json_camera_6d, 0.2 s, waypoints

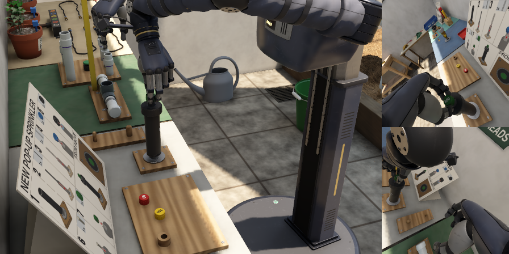R -215 -243 1356, 1 86 51, -57 43 -70, 40, tips 15 9 125, 15 84 125, 7 44 74, -10 40 66, -21 39 59. L -99 -81 1225, 1 86 52, -37 -48 80, 17, tips 15 -29 124, 24 -63 126, 6 -60 125, -10 -40 66, -21 -39 59. Base. Camera 1546, -1 -86 -52
{"right": {"position": [-0.215, -0.243, 1.356], "rotation": [0.822, 0.285, -0.493, -0.570, 0.426, -0.703], "gripper": 0.040, "thumb": [0.015, 0.009, 0.125], "index": [0.015, 0.084, 0.125], "middle": [0.007, 0.044, 0.074], "ring": [-0.010, 0.040, 0.066], "little": [-0.021, 0.039, 0.059]}, "left": {"position": [-0.099, -0.081, 1.225], "rotation": [-0.931, 0.198, -0.307, -0.365, -0.478, 0.799], "gripper": 0.017, "thumb": [0.015, -0.029, 0.124], "index": [0.024, -0.063, 0.126], "middle": [0.006, -0.060, 0.125], "ring": [-0.010, -0.040, 0.066], "little": [-0.021, -0.039, 0.059]}, "base": [0.000, 0.000, 0.000]}

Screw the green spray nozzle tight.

{"right": {"position": [-0.215, -0.243, 1.356], "rotation": [0.814, 0.295, -0.501, -0.581, 0.426, -0.693], "gripper": 0.040, "thumb": [0.015, 0.009, 0.125], "index": [0.015, 0.085, 0.125], "middle": [0.007, 0.044, 0.074], "ring": [-0.010, 0.040, 0.066], "little": [-0.021, 0.039, 0.059]}, "left": {"position": [-0.101, -0.081, 1.224], "rotation": [-0.995, -0.048, 0.092, 0.104, -0.514, 0.852], "gripper": 0.002, "thumb": [0.016, -0.041, 0.121], "index": [0.023, -0.057, 0.124], "middle": [0.006, -0.057, 0.124], "ring": [-0.010, -0.040, 0.063], "little": [-0.021, -0.039, 0.056]}, "base": [0.000, 0.000, 0.000]}
